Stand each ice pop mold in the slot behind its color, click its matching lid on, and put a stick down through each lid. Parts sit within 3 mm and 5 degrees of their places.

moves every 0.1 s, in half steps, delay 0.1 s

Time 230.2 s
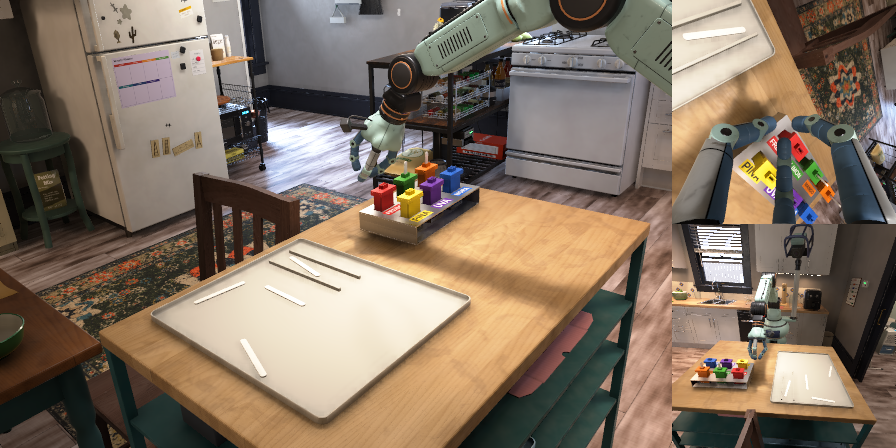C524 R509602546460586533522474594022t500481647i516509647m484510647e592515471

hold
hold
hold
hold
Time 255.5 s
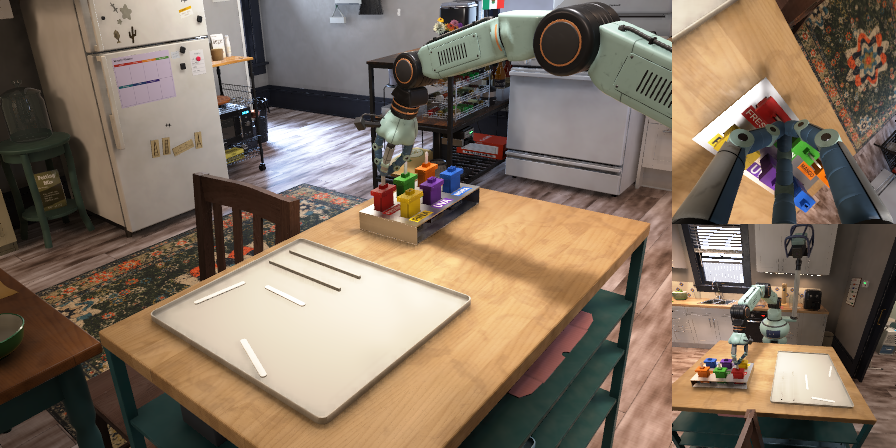C524 R522608567473592527531481593000t500494647i506504647m494504647e592533485

R502484501508492507500t500497500i502501500m498501500
R506478497510488511500t500487499i510506499m490506499
R512480491510488511500i509505499m491505499
R514486488508490510500i508504500
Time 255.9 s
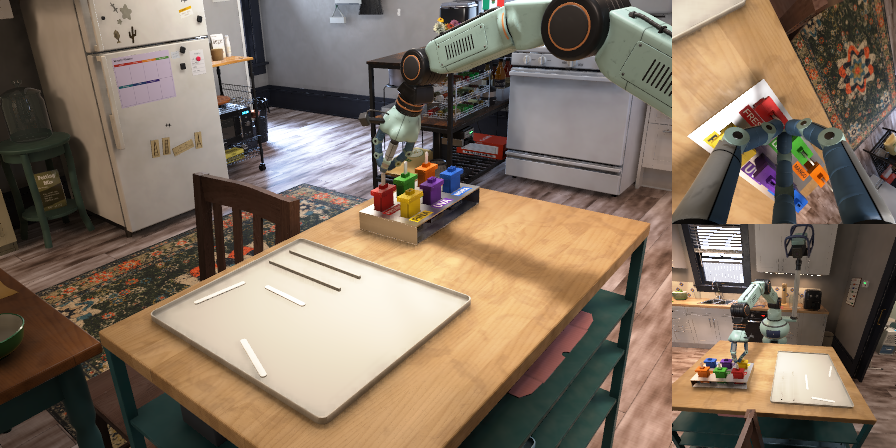C524 R522605567467589531526477594009t500487647i511507646m489507647e595527483

R513492489507492509500
R511496493504494505500
R506498497503496502500
hold
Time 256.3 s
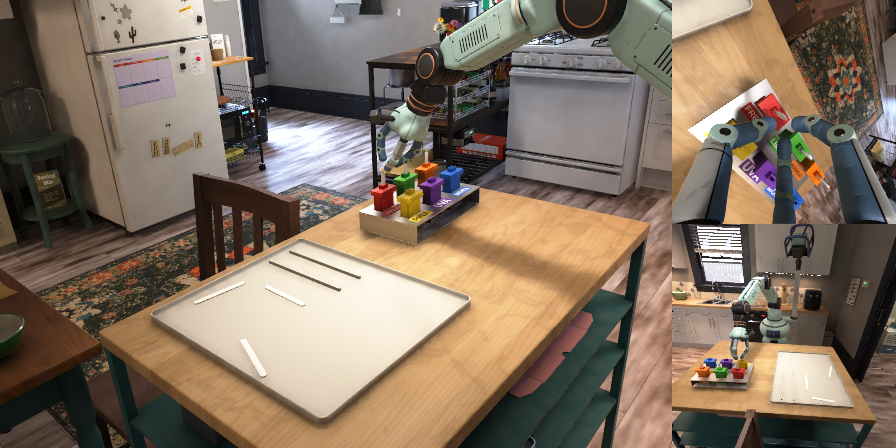C524 R525603565461586533522474594021t500481646i516509647m484510647e599519480

R500500500
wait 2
R489516507490500489500
R482534515482500480500
R485546514485502482500
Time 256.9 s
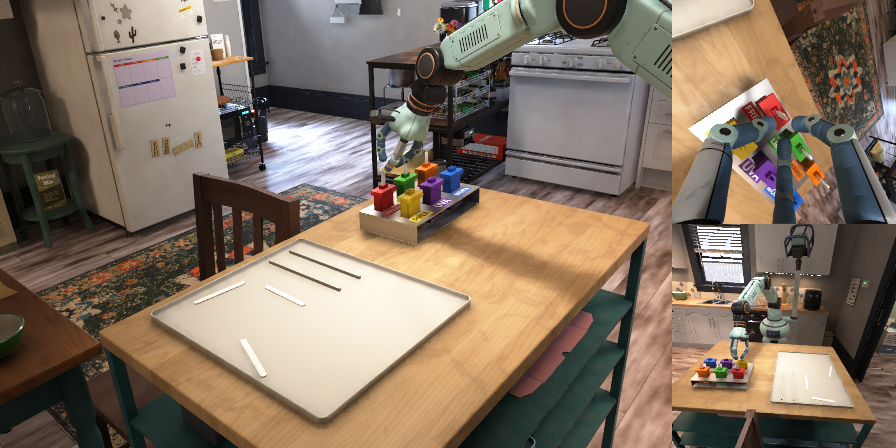C524 R524604565463588530521476595022t500481646i516509647m484510647e598521482

R493542508493502491500
R505526496498500496500
R512508488
R512500488
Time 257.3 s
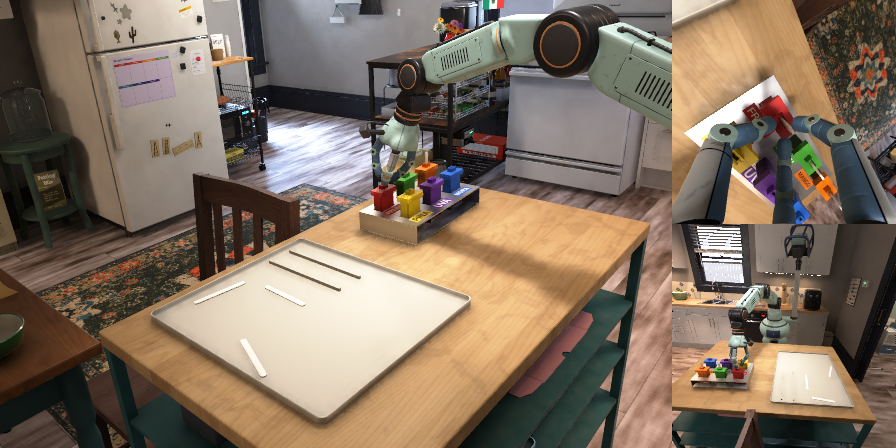C524 R523613567471593524520481596022t500481646i516509647m484510647e593533486

R509500493
hold
R500500500
R495500504
